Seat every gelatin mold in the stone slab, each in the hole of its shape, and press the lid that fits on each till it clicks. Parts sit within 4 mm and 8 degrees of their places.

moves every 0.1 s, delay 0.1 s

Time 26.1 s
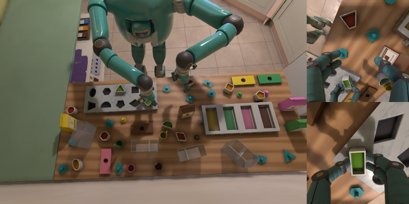C569 R476737343499600500427500568026t500478645i512522646m488522646e422676393 L520711357502600502550501413071t500544645i512456647m488457646e579658402

Rt500507498i500494499m500494499
R500500500t500499500i500499500m500499500
Rt500498500i500501500m500502500
R500500500t500498500i500503500m500503500
Rt500497500i500504500m500504500
R500498500t500492500i500508500m500508500
R500494500t500484500i500515500m500515500
R500489500t500484500i500516500m500515500
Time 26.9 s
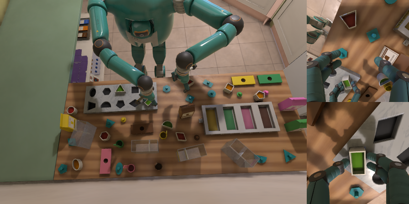C569 R476736343499600500427499568045t500469645i512531647m488531647e422675393 L520711356502600502550501413071t500544645i512456647m488457646e579658402

R499482500500501500500t500488500
R497475500500503500500i500506500m500506500
R493471500500508500500
R489472499500513500500
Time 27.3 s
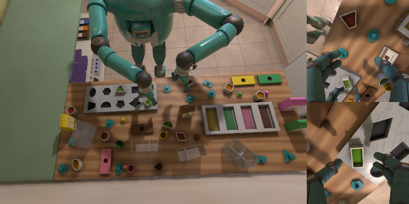C569 R475726343499600500431500572067t500457645i512542647m488541647e420670393 L520711356501600502550501413071t500544645i512456647m488457646e579658402

R485475499500516500500
R483478499500517500500
R481478498500518500500
R479478498500518500500
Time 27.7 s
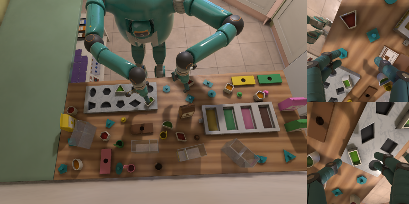C569 R469717342499600500448500585068t500457645i512542647m488542647e415666392 L520711356501600502550501413071t500544645i512456647m488457646e579658402

R476479498501518500500
R474480498501517500500
R474480498500517500500
R476482498500518500500
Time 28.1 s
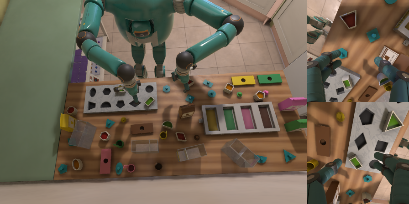C569 R458708341499600500472499596068t500457645i512542647m488542647e408662392 L520711356501600502550501413071t500544645i512456647m488457646e579658402

R477483498500517500500
R477485498500516500500
R480487498500514500500
R483490498500511500500
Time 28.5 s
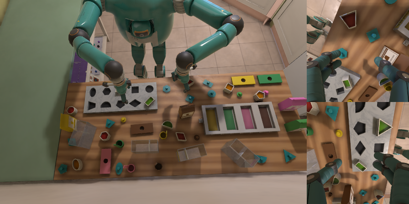C569 R449701340500600500497500600068t500457645i512542647m488542647e400658393 L520711356501600502550501413071t500544645i512456647m488457646e579658402

R488493498500508500500
R493495499500505500500
hold
R499499500
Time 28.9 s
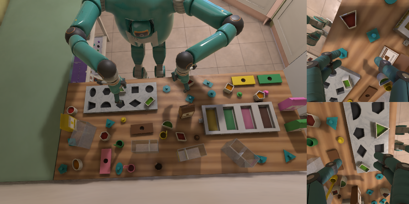C569 R444698339500600500508500600068t500457645i512542647m488542647e397656394 L520711356502600502550501413071t500544645i512456647m488457646e579658402

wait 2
B503502503
B510507513
B521515526
B531523540
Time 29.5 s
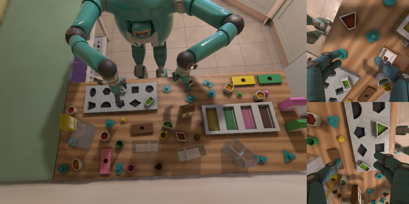C569 R447697338500600500506500600068t500457645i512542647m488542647e399656391 L522710356502600501551500414071t500544645i512456647m488457646e581658402

B539529550
B544533557
B546535560
B546535559
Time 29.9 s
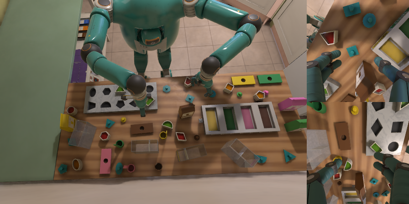C569 R478698319500600500492500600068t500457645i512542647m488542647e423656366 L551711348501600502563500422071t500544645i512456647m488457646e602658402

B543533555
B537528548
B528521538
L498498502 B518514525
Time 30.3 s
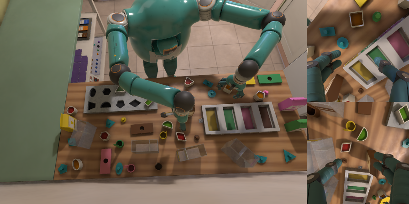C569 R519698303499600500476500597068t500457645i512542647m488542647e456656341 L585711343501600502575501433071t500544645i512456647m488457646e626658406

B508506510
hold
hold
hold
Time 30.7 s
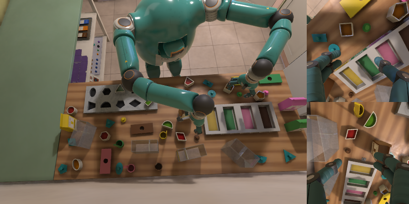C569 R530698300500600500471500596068t500457645i512542647m488542647e466656335 L595711344501600502578501437071t500544645i512456647m488457646e633658408

hold
hold
hold
hold
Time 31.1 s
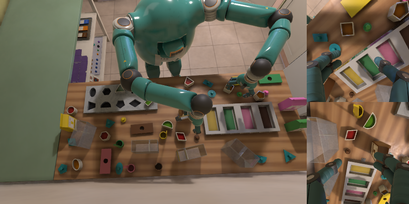C569 R529698301500600500472500596068t500457645i512542647m488542647e465656335 L594711344501600502577501437071t500544645i512456647m488457646e632658407

R499501500500502500500 L505500501500498500500
R500502499500504500500 L511501502500496500500
R499503499500507500500 L519502503500494500500
R499503499500509500500 L526502504499492500500
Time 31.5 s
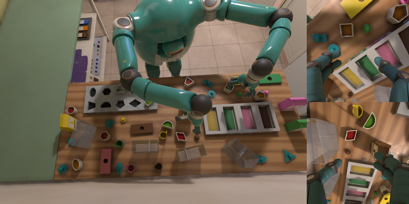C569 R529698300500600500474500597068t500457645i512542647m488542647e465656335 L596711345501600502579501439071t500544645i512456647m488457646e633658409

R498504498500513500500 L534504506499489500500
R497506498500515500500 L542505508500486500500
R496507498500517500500 L547508508500484500500
R496508497500518500500 L548511507499484499500
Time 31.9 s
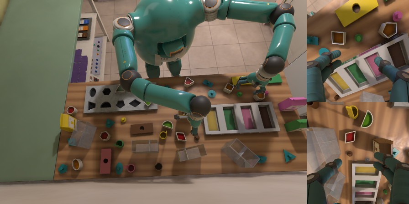C569 R528700300500600500492500600068t500457645i512542647m488542647e464657335 L610713347500600501588501452071t500544645i512456647m488457646e637658417

R497508497500518500500 L545516507499484499500
R497508497500518500500 L541520507499485499500
R496509496500518500500 L532522505499488499500
R495510496500519500500 L521522503500492500500
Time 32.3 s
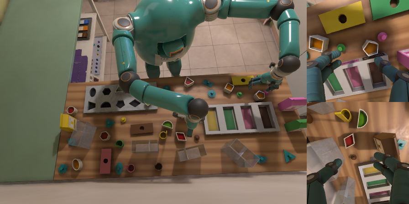C569 R527703299500600500519500598068t500457645i512542647m488542647e463659334 L630719351500600500597500474071t500544645i512456647m488457646e640660425

R495511496500519500500 L511520502500496500500
R495511495500518500500 L504515501
R495512495500518500500 L501508500
R495514495500518500500
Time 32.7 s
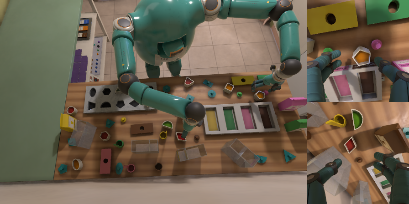C569 R525708297500600500545500589068t500457645i512542647m488542647e461661334 L636728352500600500598500482071t500544645i512456647m488457646e640662426

R495516495500518500500
R495516494500518500500
R495515495500518500500 L499500500500499500500
R496514496500518500500
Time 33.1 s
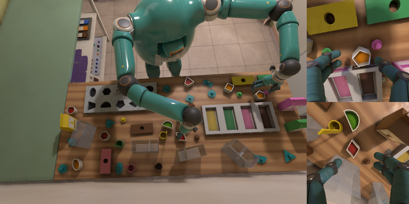C569 R523714294500600500568500574068t500457645i512542647m488542647e460665333 L636728352500600500598500482071t500544645i512456647m488457646e640662426

R496513496500518500500 L500500500500500500500
R497513496500518500500
R497513497500518500500
R497512498500517500500
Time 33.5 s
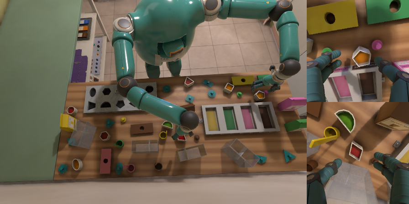C569 R521720292499600500585501553068t500457645i512542647m488542647e459668333 L636728352500600500598500482071t500544645i512456647m488457646e640662426

R498513498500514499500
R499514498500512499500
R499513498500508500500
R499511499500505500500
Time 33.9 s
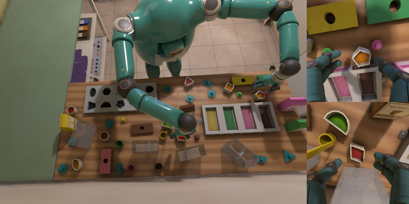C569 R520726292500600500594500533068t500457645i512542647m488542647e458671333 L636728352500600500598500482071t500544645i512456647m488457646e640663426

R500508500500502500500
hold
R500500500
hold
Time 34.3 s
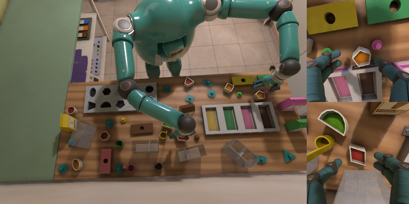C569 R520729291500600500596500529068t500457645i512542647m488542647e458673333 L636728352500600500598500482071t500544645i512456647m488457646e640663426

Rt500504500i500496500m500496500 L501500499t500496500i500504500m500504500
R500504499t500505500i500495500m500495500 L504504495t500495500i500505500m500505500
R500510497t500505500m500495500 L507509491t500495500i500505500m500505500
R501515497t500505500i500495500m500495500 L507514491t500495500i500505500m500505500
R501515498500501500500t500505500i500495500m500495500 L505515494t500495500i500505500m500505500
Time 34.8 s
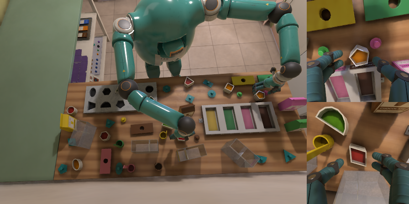C569 R520732291500600500596500529059t500461646i512538647m488537647e458673333 L638731349500600500598500482062t500540645i512461647m488461646e640664424

R500514499t500505500i500495500m500495500 L502514497t500495500i500505500m500505500
R500511500t500505500i500495500m500495500 L501511499t500495500i500505500m500505500e499501498
R500508500t500505500i500495500m500495500 L500507500t500495500i500505500m500505500
R500504500t500505500i500495500m500495500 L500503500t500495500i500505500m500505500
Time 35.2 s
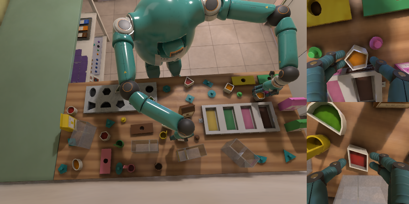C569 R520738290500600500596500528048t500467646i512532647m488532647e459676333 L639736348500600500598500482050t500534645i512466647m488467646e640666422

R500503500t500505500i500494500m500495500 Lt500495500i500505500m500505500
Rt500505500i500494500m500494500 L500501500t500495500i500505500m500505500
Rt500505500i500494500m500494500 Lt500495500i500505500m500505500
Rt500503499i500498499m500498499 Lt500501500i500505500m500499500
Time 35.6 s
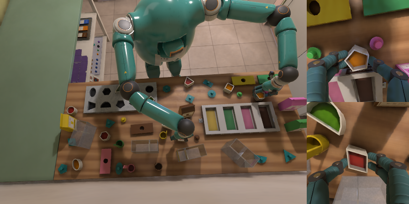C569 R520738290500600500596500528038t500471646i512527647m488527647e460677334 L639737348500600500598500482041t500529646i512472647m488470647e640666422

Rt500509497i500494498m500494498 Lt500499500i500501500m500501500
Rt500515495i500490497m500490497 Lt500493498i500504499m500505499
R500499500t500516495i500488497m500488497 Lt500487497i500507498m500510498
R500495500i500487497 Li500508498
R500489500 L500499500t500488497i500508498
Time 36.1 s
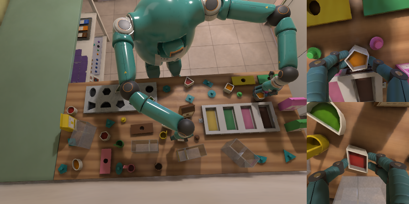C569 R520739290500600500596500528036t500473645i512527647m488526647e460677334 L639737348500600500598500482039t500528645i512473647m488471647e640666422

R501480501500499500500m500488497 L500494500
R502473502500498500500 L499488500
R505465506500495500500 L497480501
R509460511500491500500 L494473502
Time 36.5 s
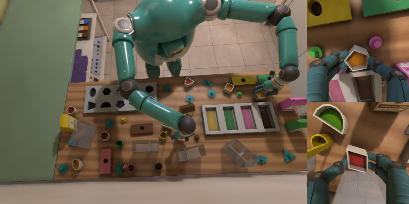C569 R521731291500600500596500529036t500473645i512526647m488526647e459673333 L639735348500600500598500482038t500528645i512473647m488471647e640665422

R512457518500488500500 L484469505
R513457524500487500500 L473468508t500487496i500510497m500511497
R511460530500487501500 L462470512500499501500t500486496i500511497m500512497
R509463535501487501500 L455472514t500484495i500512497m500513497
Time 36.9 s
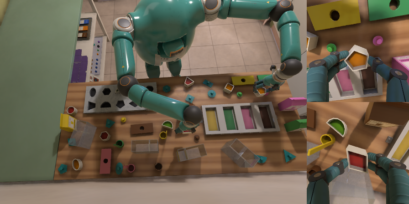C569 R525713298500600500590500544036t500473645i512526647m488526647e460664334 L632722350501600500598499482038t500528645i512473647m488471647e640660425

R507469540501488500500 L451477514500499500500
R505476544500488500500e491482501 L449480514500498500500
R505485548500488500500e491485501 L448482514e496491492
R505493551501488500500e494492501 L451484513501498501500e495491489
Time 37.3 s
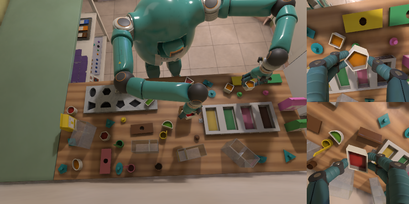C569 R528699315500600499580501560036t500473645i512526647m488526647e457656334 L611712356501600499599499484038t500527645i512474646m488472647e639656426

R505501551501487500500 L457487511501497501500
R504507550501487500500 L464490509
R504512548501487500500 L474493507500498500500
R504513545501488500500 L483495504
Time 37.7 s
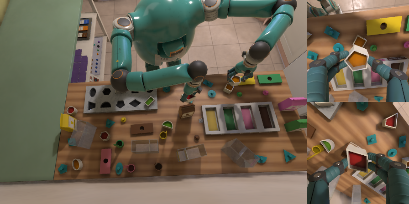C569 R529699337500600499567501574036t500473645i512526647m488526647e456655334 L592706360500600500599500488038t500527645i512474646m488472647e637653420

R503513539501490500500 L491498502
R502511532500492500500 L497499501
R501508522500494500500
R501505515501496500500
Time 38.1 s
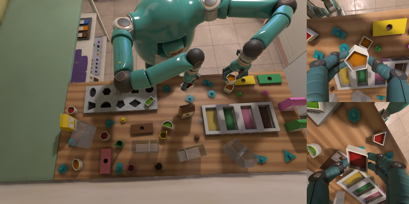C569 R530704354500600499555500583036t500473645i512526647m488526647e459657334 L587705362501600500599499489038t500527645i512474646m488472647e636653418

R501503508
hold
hold
hold
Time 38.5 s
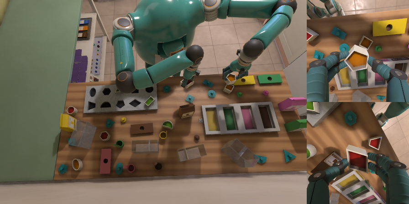C569 R530706358500600500552500585036t500473645i512526647m488526647e460658334 L588705362500600500599500489038t500527645i512474646m488472647e636653418

B500499500
B500496500
B499492500
B499488500
B499484500
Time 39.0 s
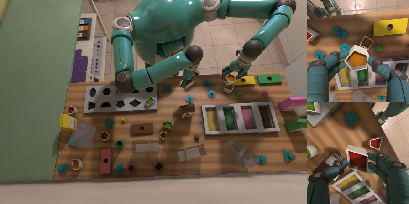C569 R529706357500600500552500585036t500473645i512526647m488526647e458658334 L586705361500600500599500489038t500527645i512474646m488472647e635653418

B500480501
B500477501
B499474501
B498471500
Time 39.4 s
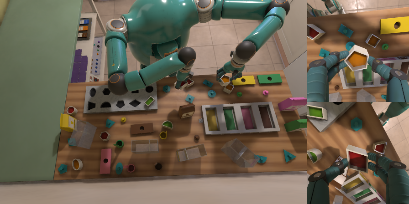C569 R521706355500600500552500585036t500473645i512526647m488526647e451658332 L578705359500600500599500489038t500527645i512474646m488472647e627653416

B499468501
B499466501
B499464501
B499463501
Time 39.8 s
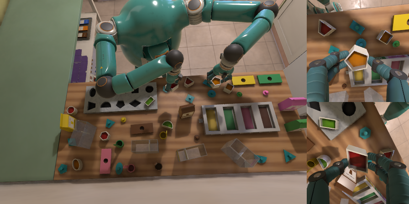C569 R508706352500600500552500586036t500473645i512526647m488526647e438658328 L565705356500600500599500489038t500527645i512474646m488472647e614653413

B498462501
B498462501
B499461501
B499462501
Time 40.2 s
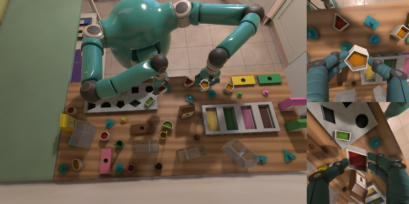C569 R492706348500600500551500586036t500473645i512526647m488526647e422658324 L550705353500600500599500489038t500527645i512474646m488472647e598653410

R500500499 B499463501
B498464501
B498465501
B499467500
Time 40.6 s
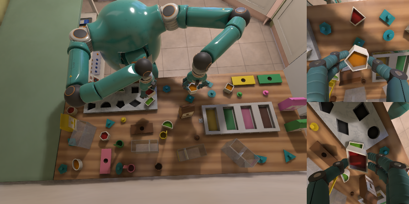C569 R477706344500600500551500586036t500473645i512526647m488526647e407658320 L534705349500600500599500490038t500527645i512474646m488472647e583653406

B499470500
B499473501
B499477501
B500480501
